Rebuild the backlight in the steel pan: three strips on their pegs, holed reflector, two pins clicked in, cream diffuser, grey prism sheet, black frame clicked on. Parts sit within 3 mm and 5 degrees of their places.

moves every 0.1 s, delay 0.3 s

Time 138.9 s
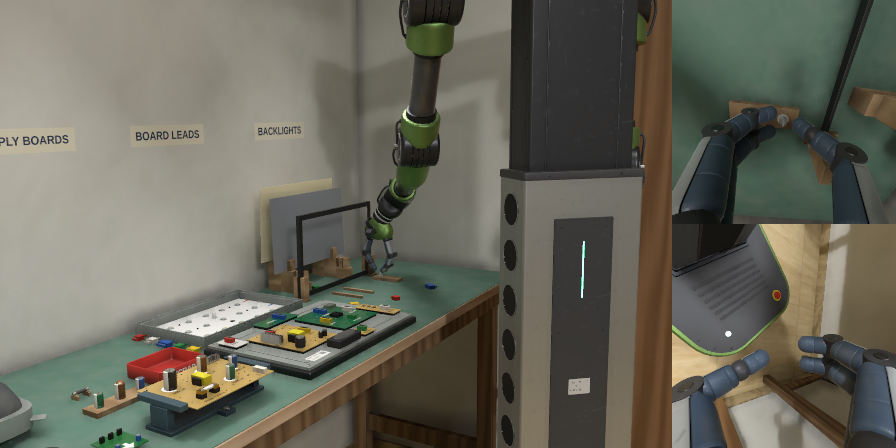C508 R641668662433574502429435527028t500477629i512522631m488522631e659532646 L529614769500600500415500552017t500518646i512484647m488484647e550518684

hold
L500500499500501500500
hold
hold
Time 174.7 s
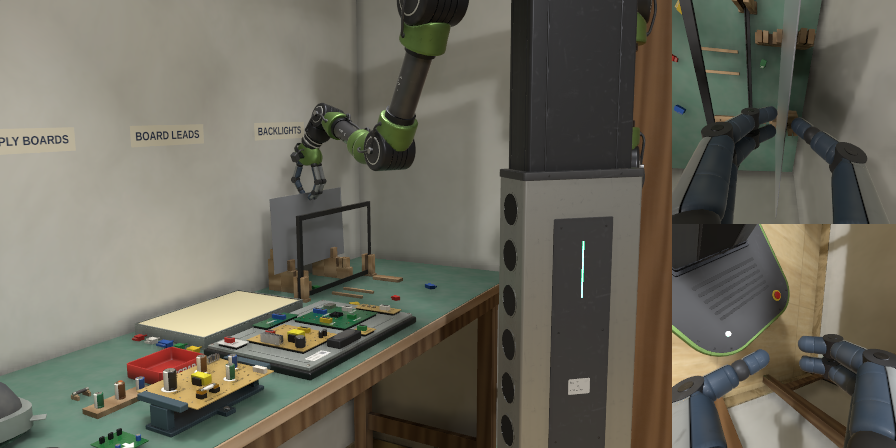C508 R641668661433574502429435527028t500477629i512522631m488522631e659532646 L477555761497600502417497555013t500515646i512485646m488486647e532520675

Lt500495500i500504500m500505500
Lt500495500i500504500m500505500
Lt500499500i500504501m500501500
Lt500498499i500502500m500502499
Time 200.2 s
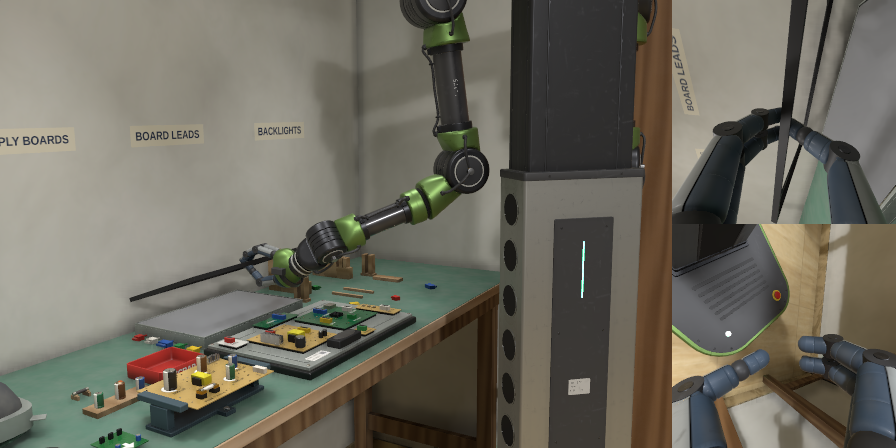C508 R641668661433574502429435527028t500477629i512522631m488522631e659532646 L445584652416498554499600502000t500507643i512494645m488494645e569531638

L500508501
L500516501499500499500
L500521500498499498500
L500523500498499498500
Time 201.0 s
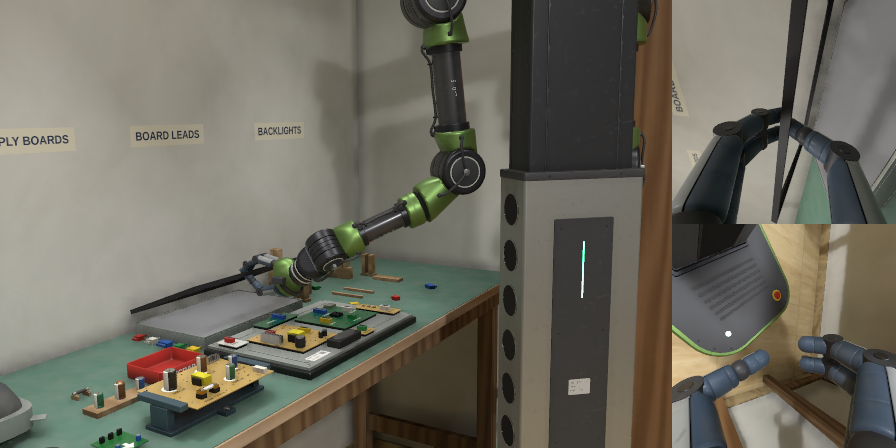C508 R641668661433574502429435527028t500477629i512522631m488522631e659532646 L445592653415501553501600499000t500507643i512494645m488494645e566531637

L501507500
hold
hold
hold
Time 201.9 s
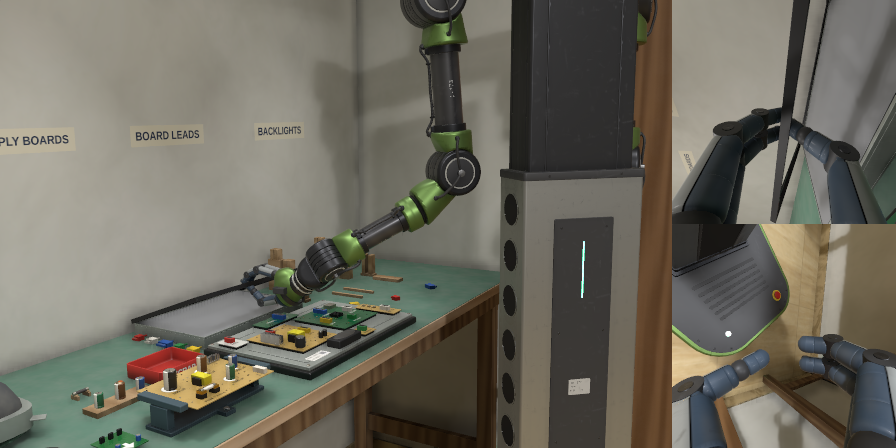C508 R641668661433574502429435527028t500477629i512522631m488522631e659532646 L446596653415502553502600498000t500507643i512494645m488494645e564531637

L500479499
L500481499
L501488500
hold
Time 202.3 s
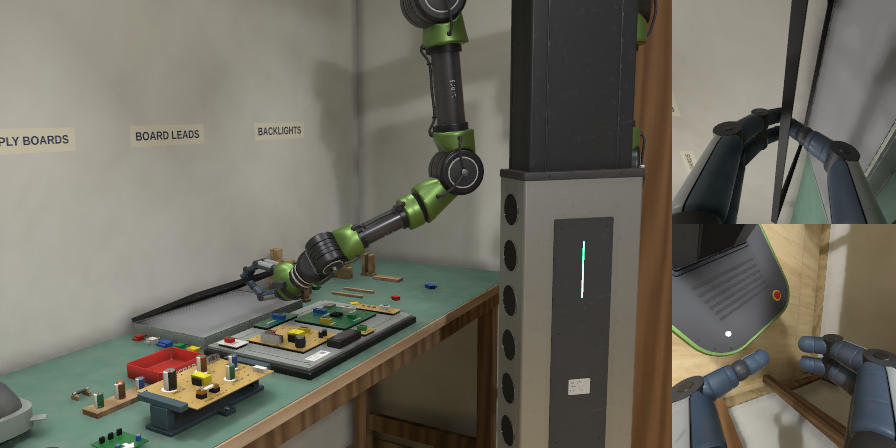C508 R641668661433574502429435527028t500477629i512522631m488522631e659532646 L445591652415503553503600499000t500507643i512494645m488494645e566531637

hold
hold
hold
L500503500
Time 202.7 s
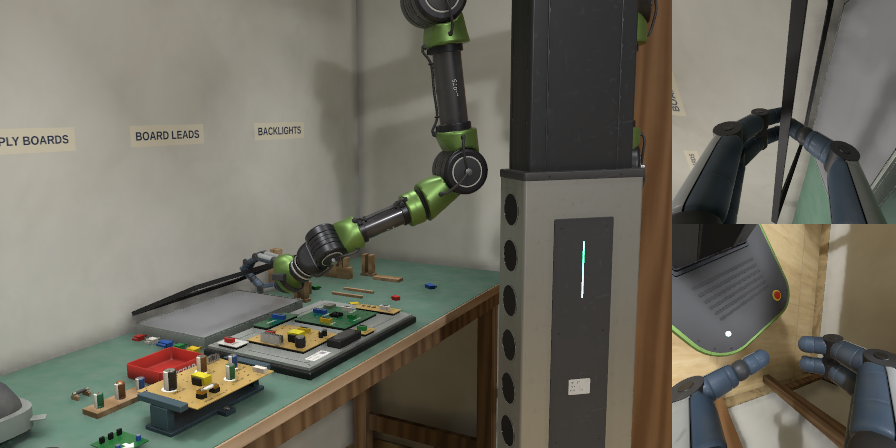C508 R641668661433574502429435527028t500477629i512522631m488522631e659532646 L446589652415503553503600499000t500507643i512494645m488494645e568531637

L500507500500500501500
L500513500
L500516500
L500516499
L501514499
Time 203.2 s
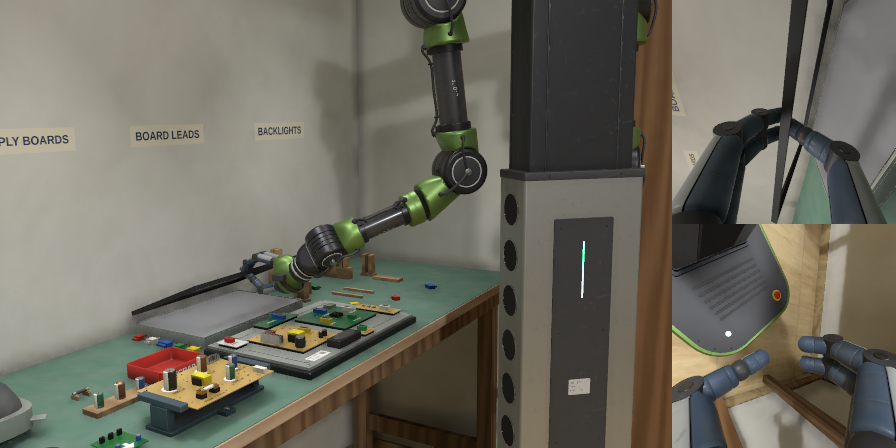C508 R641668661433574502429435527028t500477629i512522631m488522631e659532646 L445590653415503553503600499000t500507643i512494645m488494645e567531637

L501510499499500500500
L500506499t500478488i500521488m500522488
L500503500
hold
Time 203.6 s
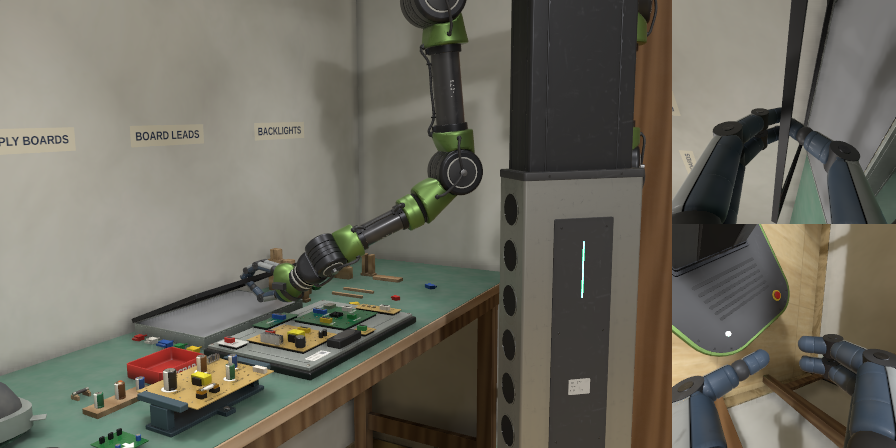C508 R641668661433574502429435527028t500477629i512522631m488522631e659532646 L445595652415502553502600499000t500507643i512494645m488494645e564531637

hold
hold
L502502499499500496500
L503504498497500493500
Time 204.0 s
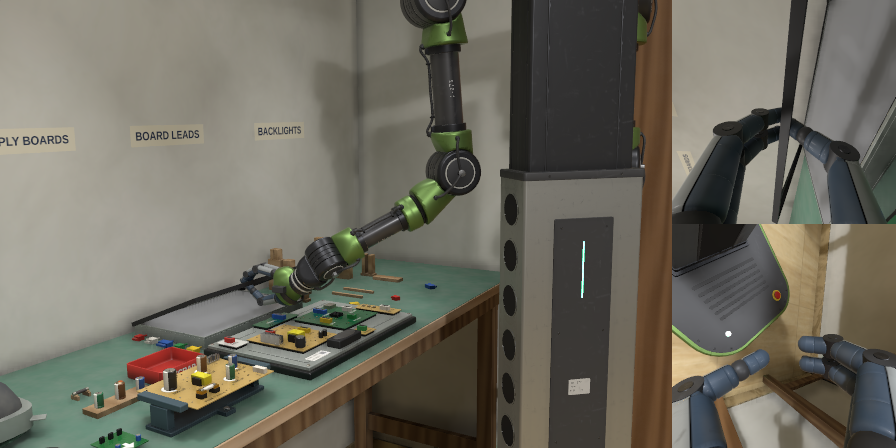C508 R641668661433574502429435527028t500477629i512522631m488522631e659532646 L445596652415503553502600498000t500508643i512494645m488494645e564531637

L504506497495501490500
L504506496494500490500
L503505497495500492500
hold
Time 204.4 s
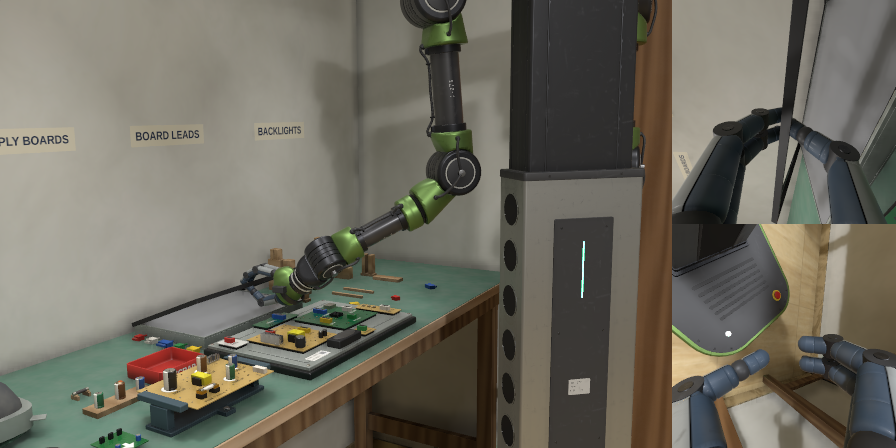C508 R641668661433574502429435527028t500477629i512522631m488522631e659532646 L446597652416508553507600496000t500508643i512494645m488494645e565531637

hold
Lt500476486i500519489m500521488
hold
hold
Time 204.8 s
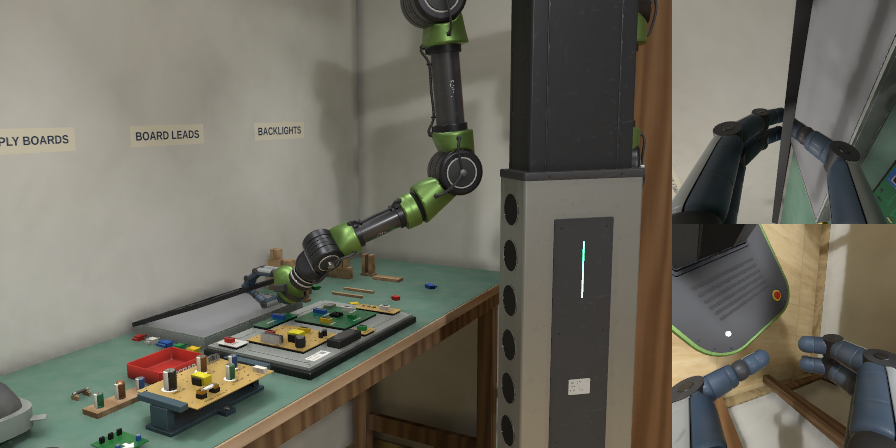C508 R641668661433574502429435527028t500477629i512522631m488522631e659532646 L446599652417517553514599492000t500509644i512495644m488495645e565531637

Lt500487494i500510495m500511495
Lt500500501i500501500m500501500
Lt500502500i500499500m500499500
Lt500502499i500498500m500498500
Lt500502499i500496500m500496500
Lt500505499i500493500m500492500
Lt500506501i500492501m500492501
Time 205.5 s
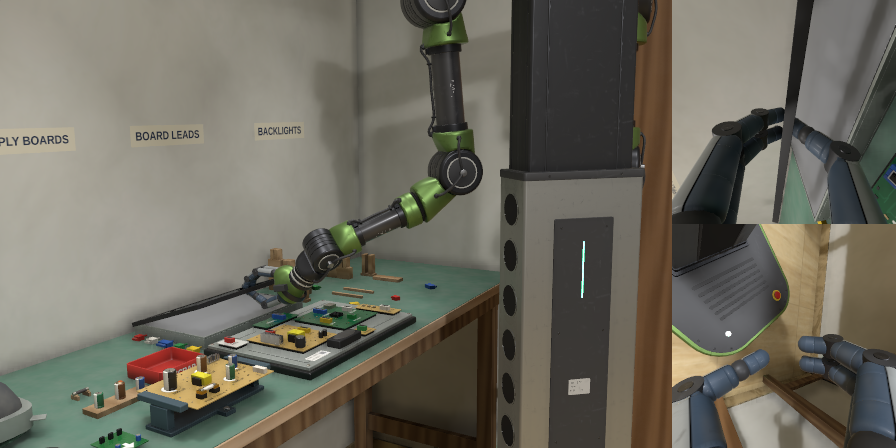C508 R641668661433574502429435527028t500477629i512522631m488522631e659532646 L447599651417517553515599492001t500512645i512493645m488493645e565531637

Lt500507501
Lt500505501i500496501m500496501
Lt500502501
L500500499499502499500t500499500i500498501
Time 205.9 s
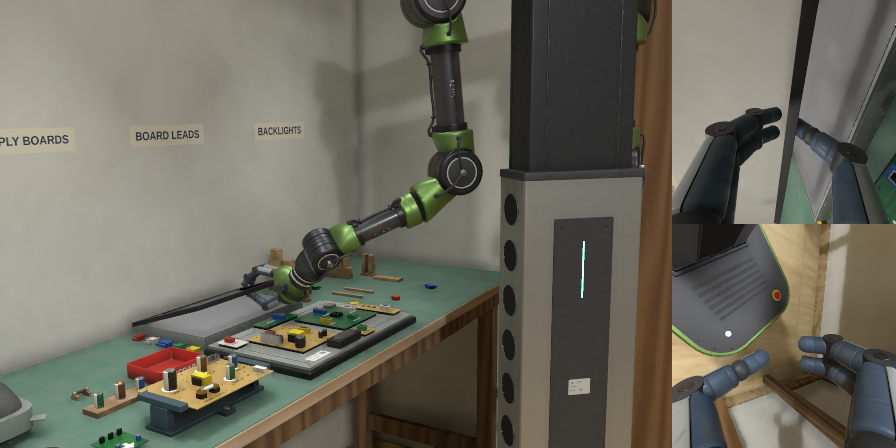C508 R641668661433574502429435527028t500477629i512522631m488522631e659532646 L446599651417517553515598491014t500517645i512487645m488486646e565531637

L500500499496506496500
L500502498493511492500
L501506498490515488500
L502511498488517486500
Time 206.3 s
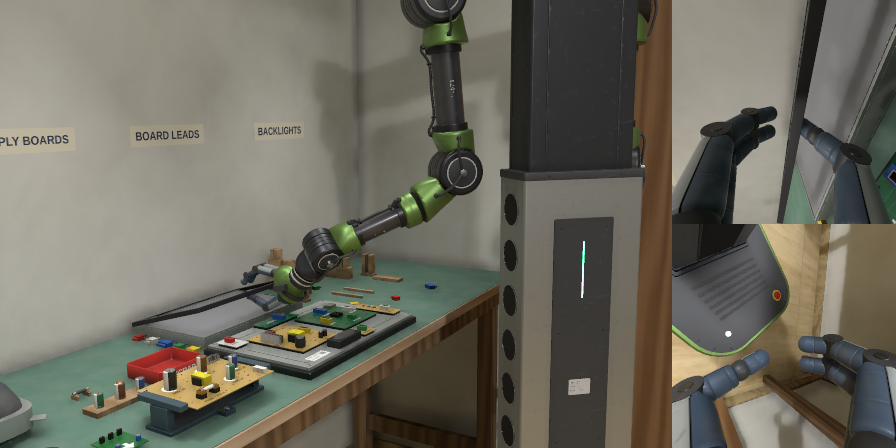C508 R641668661433574502429435527028t500477629i512522631m488522631e659532646 L447599651417518553515598491020t500520646i512484646m488484646e565531637

L502513498486517485500t500499500
L502514498486517486500
L502514498487516487500
L502513499489513490500
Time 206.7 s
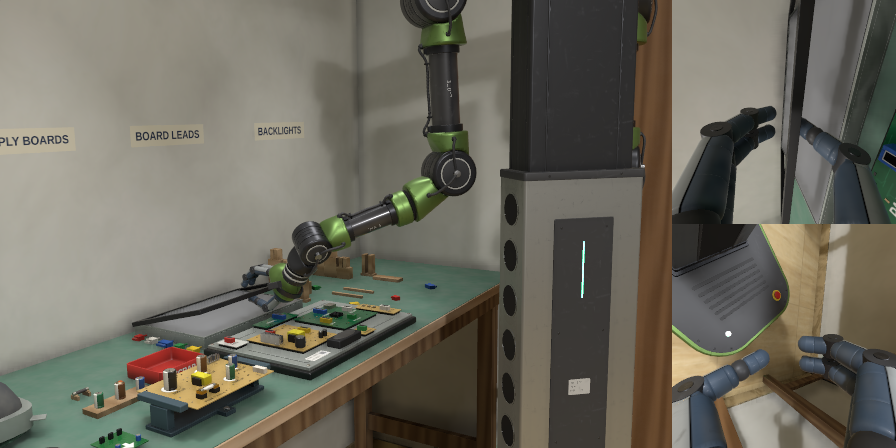C508 R641668661433574502429435527028t500477629i512522631m488522631e659532646 L447602651432536564526593475019t500520645i512483646m488483646e558532636

L502510499491510492500
L506506494493507495500
L514502483495504496500
L518496478
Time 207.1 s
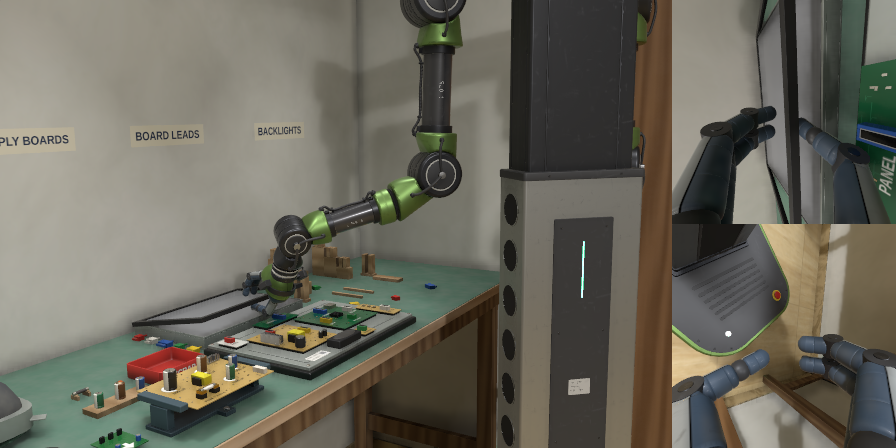C508 R641668661433574502429435527028t500477629i512522631m488522631e659532646 L448606651446550567531586461019t500519645i512483646m488483646e551532634

L516490480
L511488486
Lt500499500
L502495497
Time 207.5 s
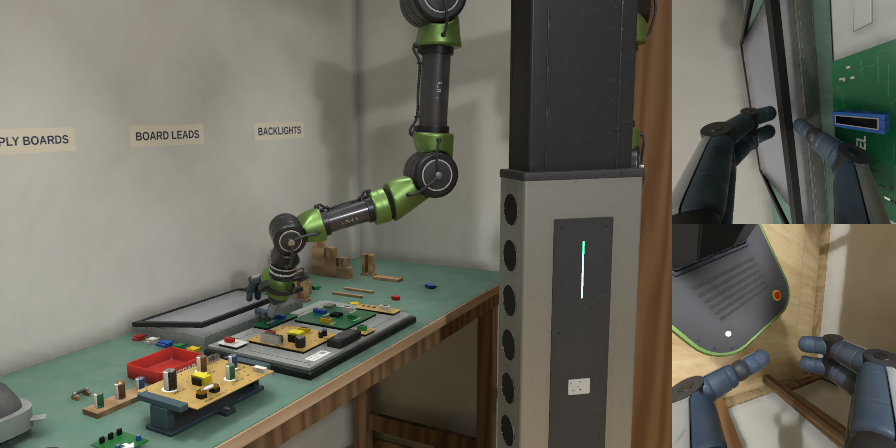C508 R641668661433574502429435527028t500477629i512522631m488522631e659532646 L452607647451556567533583455019t500519645i512483646m488483646e553532634

L501498499
hold
hold
L502495500
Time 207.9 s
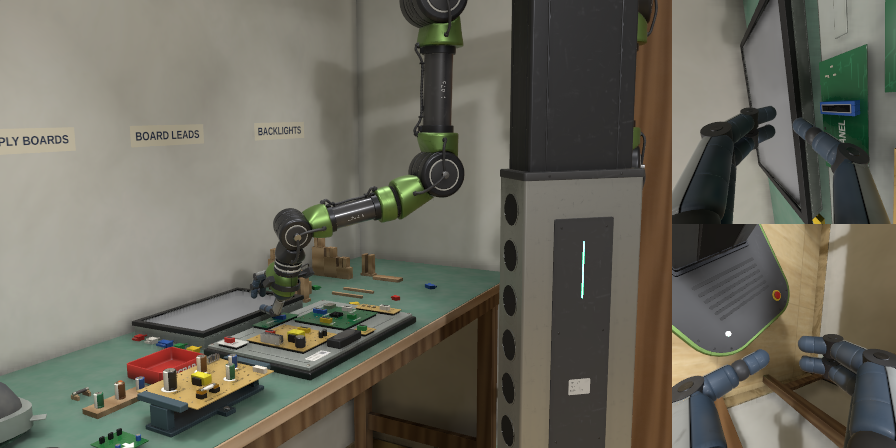C508 R641668661433574502429435527028t500477629i512522631m488522631e659532646 L454605644451556567533583454018t500518645i512483646m488483646e554532635

L502491500
L501486500501496498500
L500484502504490496500
L497487505507480493500
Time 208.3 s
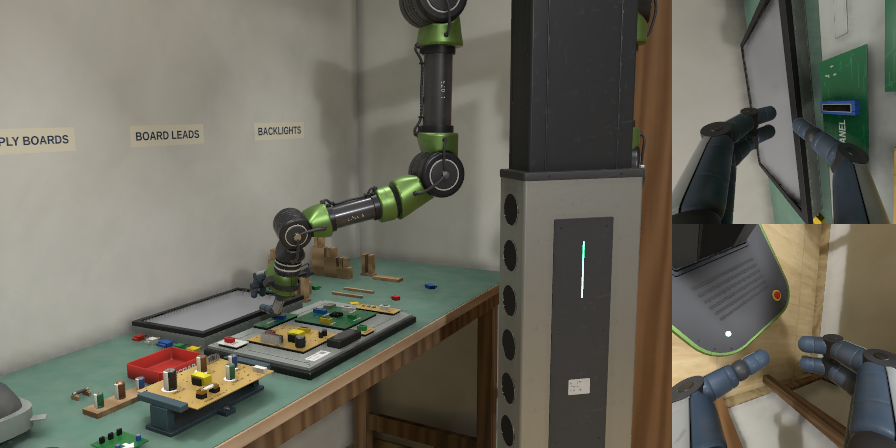C508 R641668661433574502429435527028t500477629i512522631m488522631e659532646 L454604644451556567533583454018t500518645i512483646m488483646e555532635

L494493508511472490500
L491499510514465487500
L489501510515461486500
L489503511516460485500
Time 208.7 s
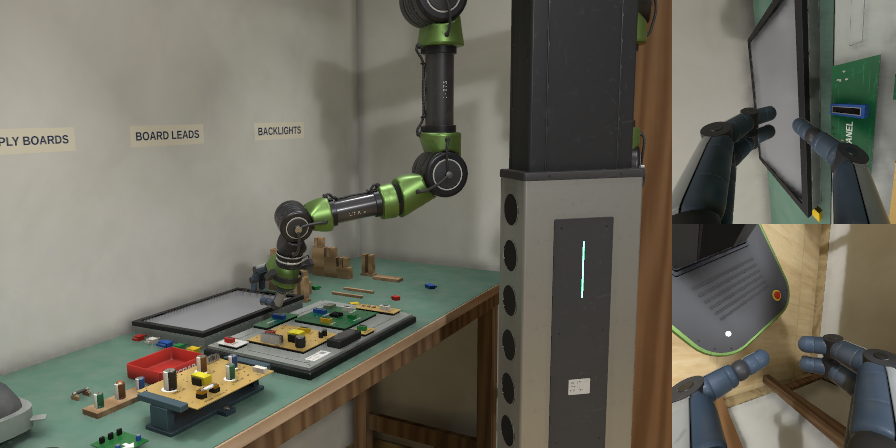C508 R641668661433574502429435527028t500477629i512522631m488522631e659532646 L453600645446556562542583463018t500518645i512483646m488483646e557532636

L489503511516459485500
L488503512516459485500
L488503512516459485500
L488503512516459485500
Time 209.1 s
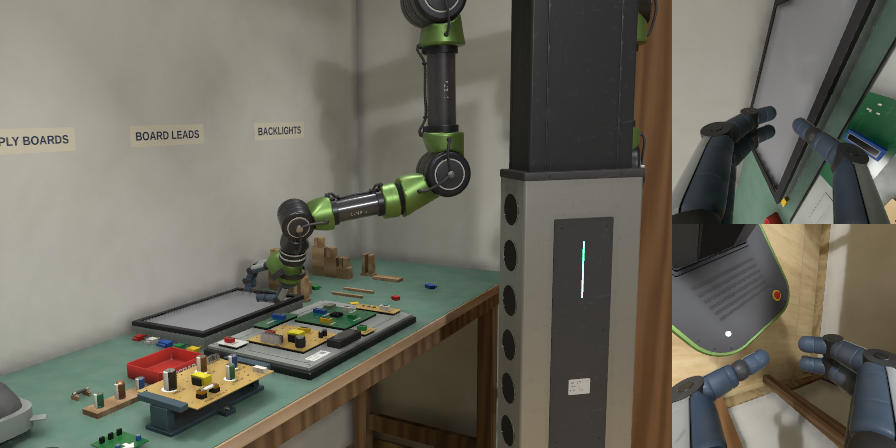C508 R641668661433574502429435527028t500477629i512522631m488522631e659532646 L449600648431557546563578498018t500518645i512483646m488483646e559532635

L488503512516458485500
L487503512516458485500
L487503512516458485500
L487502511517459485500
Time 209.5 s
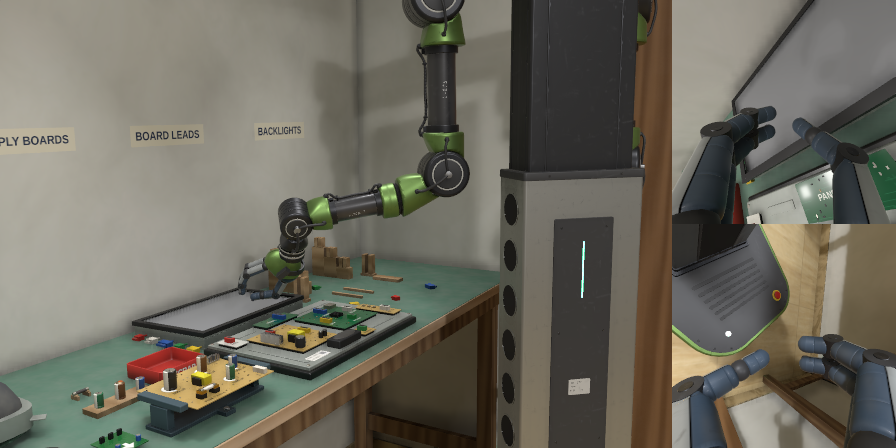C508 R641668661433574502429435527028t500477629i512522631m488522631e659532646 L445601651425562523566564540018t500518645i512483646m488483646e558532635

L486502511517459485500
L486502511517459485500
L486502512516459485500
L486502512516459485500
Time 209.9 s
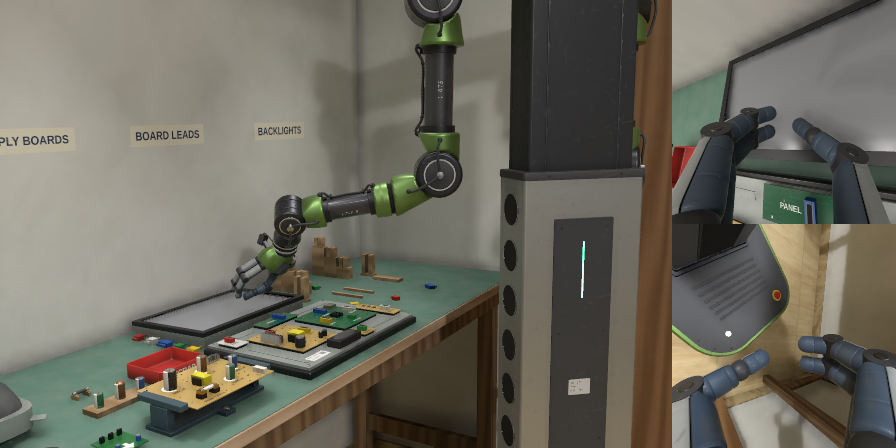C508 R641668661433574502429435527028t500477629i512522631m488522631e659532646 L441602654431572502548544576018t500518645i512483646m488483646e553532634

L486502512516459485500
L486502511516458485500
L486502510516458485500
L485502510516458485500
